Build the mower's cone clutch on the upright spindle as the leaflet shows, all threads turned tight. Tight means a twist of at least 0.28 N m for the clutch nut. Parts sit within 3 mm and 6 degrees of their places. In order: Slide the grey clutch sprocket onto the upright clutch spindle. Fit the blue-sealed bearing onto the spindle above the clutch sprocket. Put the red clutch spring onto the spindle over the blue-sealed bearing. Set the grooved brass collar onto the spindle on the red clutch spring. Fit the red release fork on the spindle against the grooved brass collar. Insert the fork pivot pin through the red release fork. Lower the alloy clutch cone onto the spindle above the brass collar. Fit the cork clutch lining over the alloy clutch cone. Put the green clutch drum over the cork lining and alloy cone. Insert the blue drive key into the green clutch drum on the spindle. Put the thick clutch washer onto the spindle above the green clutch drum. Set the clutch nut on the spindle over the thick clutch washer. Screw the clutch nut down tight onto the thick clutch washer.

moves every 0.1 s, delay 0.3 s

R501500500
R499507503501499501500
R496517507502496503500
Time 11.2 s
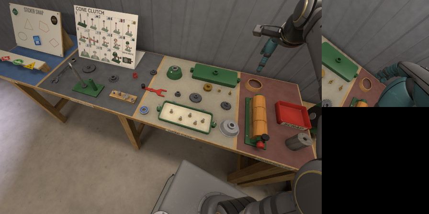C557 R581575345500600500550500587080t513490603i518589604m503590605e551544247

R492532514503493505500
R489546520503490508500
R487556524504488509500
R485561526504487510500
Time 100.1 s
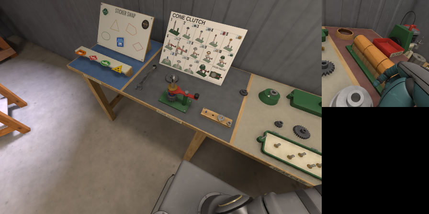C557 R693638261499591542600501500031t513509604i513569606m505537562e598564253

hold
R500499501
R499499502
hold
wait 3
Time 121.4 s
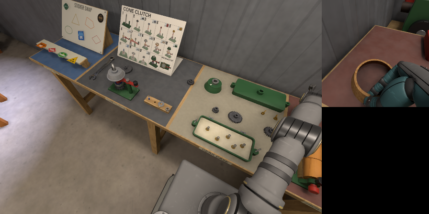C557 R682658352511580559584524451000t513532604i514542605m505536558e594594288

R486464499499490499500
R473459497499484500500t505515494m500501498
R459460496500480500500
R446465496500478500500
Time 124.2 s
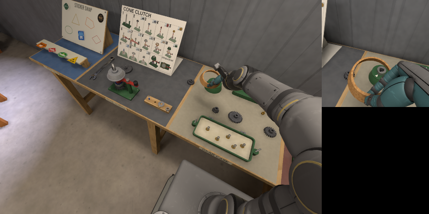C557 R556619358448583521560517578000t512533605i514543605m505537553e558549253

R430486511500477501500
R430486510500477501500
R432486510500478501500
R436487510500479500500e498514532
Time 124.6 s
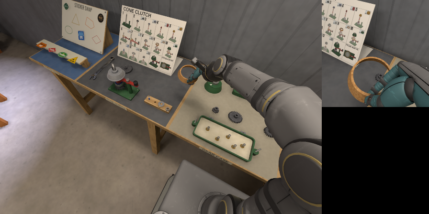C557 R533615361444583507538518591000t512533605i514543605m505537553e558550258

R445489509500482501500t507517494i503486495
R458491507501486501500
R472494504501491501500
Rt504515494
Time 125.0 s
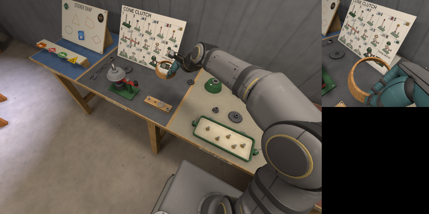C557 R510611364444583492513518597000t512533605i514543605m505537553e557554268

R494498500
hold
hold
hold
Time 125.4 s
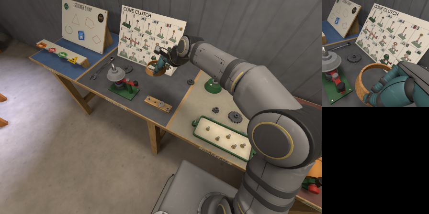C557 R498609366446583486501518598000t516534605i514544606m505537553e556557274

Rt500515494
hold
R502499500
R503499499
hold
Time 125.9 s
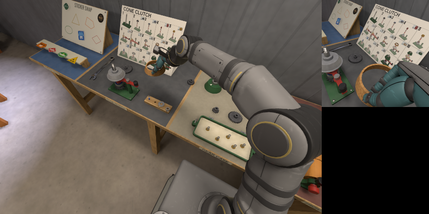C557 R498609366445582486500518598000t516534605i514544606m505537553e556557274

hold
hold
hold
B499503500
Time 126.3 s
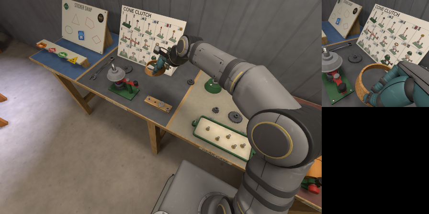C557 R498609366445582486501518598000t516534605i514544606m505537553e556557274

Rt499515494i503484494 B496513500
B493527500
B490540501
B487549501
